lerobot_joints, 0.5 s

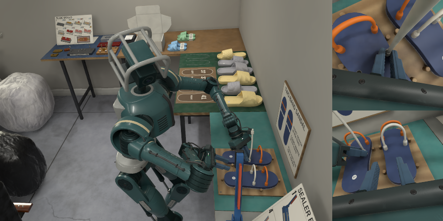R joints 84 21 -126 130 -1 -94 -60, 418 -45 97, 89 16 -42, 17 -99 -1, 36. L joints 63 39 -84 105 43 -51 41, 517 65 45, 51 -38 -77, -58 -82 2, 12. Torso joints 404. Base. Camera 461 -937 1088, -27 76 -60, 96 27 -9
{"right_j1.pos": 83.8, "right_j2.pos": 21.0, "right_j3.pos": -125.8, "right_j4.pos": 129.7, "right_j5.pos": -0.9, "right_j6.pos": -94.1, "right_j7.pos": -60.3, "right_grip.pos": 32, "left_j1.pos": 62.5, "left_j2.pos": 39.0, "left_j3.pos": -84.4, "left_j4.pos": 105.1, "left_j5.pos": 42.8, "left_j6.pos": -51.3, "left_j7.pos": 40.7, "left_grip.pos": 11, "t1.pos": 404.4, "forward.pos": 0.0, "left.pos": 0.0, "turn_left.pos": 0.0}

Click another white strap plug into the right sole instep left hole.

{"right_j1.pos": 83.9, "right_j2.pos": 21.0, "right_j3.pos": -125.8, "right_j4.pos": 129.7, "right_j5.pos": -1.0, "right_j6.pos": -94.1, "right_j7.pos": -60.3, "right_grip.pos": 32, "left_j1.pos": 62.9, "left_j2.pos": 38.6, "left_j3.pos": -84.6, "left_j4.pos": 104.4, "left_j5.pos": 44.4, "left_j6.pos": -52.0, "left_j7.pos": 40.0, "left_grip.pos": 0, "t1.pos": 403.5, "forward.pos": -0.1, "left.pos": 0.0, "turn_left.pos": 0.0}
